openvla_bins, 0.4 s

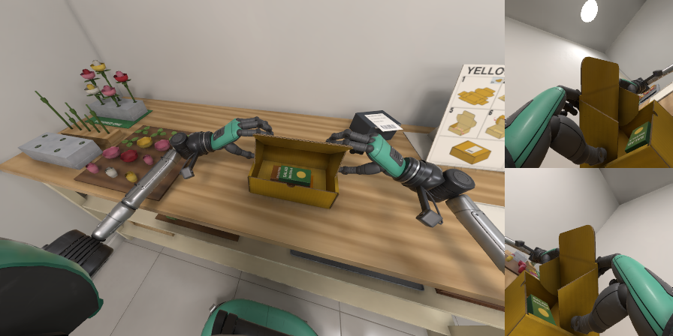R 211 -29 431, -73 -2 69, -47 -72 -51, 73, tips 15 3 124, 24 91 125, 6 90 125, -10 40 66, -22 39 60. L 25 -61 472, 90 24 36, -44 56 71, 73, tips 15 -3 125, 21 -91 126, 4 -90 125, -13 -91 122, -28 -92 108. Base. Camera 1274, -4 -69 -72

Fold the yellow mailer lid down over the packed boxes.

132 125 126 110 139 104 192 128 128 128 128 128 128 128 128 128 128 128 128 128 128 128 122 103 112 117 104 152 244 128 138 127 129 119 128 128 119 128 128 119 128 128 121 125 128 128 128
